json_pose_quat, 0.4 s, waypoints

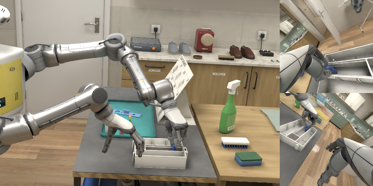R 711 -63 134, 1 1 -100, 93 37 2, 104, tips 9 -10 133, 25 112 135, 7 113 135, -11 113 131. L 825 189 72, 8 0 -100, -83 56 -7, 8, tips 16 -34 133, 17 -67 134, 7 -49 68, -11 -47 61. Base. Camera 1211 -1119 760, -37 87 -33, 91 41 6
{"right": {"position": [0.711, -0.063, 0.134], "rotation": [0.004, 0.560, 0.828, 0.008], "gripper": 0.104, "thumb": [0.009, -0.010, 0.133], "index": [0.025, 0.112, 0.135], "middle": [0.007, 0.113, 0.135], "ring": [-0.011, 0.113, 0.131]}, "left": {"position": [0.825, 0.189, 0.072], "rotation": [0.038, -0.470, 0.881, -0.018], "gripper": 0.008, "thumb": [0.016, -0.034, 0.133], "index": [0.017, -0.067, 0.134], "middle": [0.007, -0.049, 0.068], "ring": [-0.011, -0.047, 0.061]}, "base": [0.000, 0.000, 0.000]}

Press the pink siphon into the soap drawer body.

{"left": {"position": [0.785, 0.203, 0.116], "rotation": [0.033, -0.425, 0.904, -0.021], "gripper": 0.017, "thumb": [0.015, -0.027, 0.134], "index": [0.016, -0.074, 0.135], "middle": [0.007, -0.047, 0.074], "ring": [-0.011, -0.044, 0.070]}}
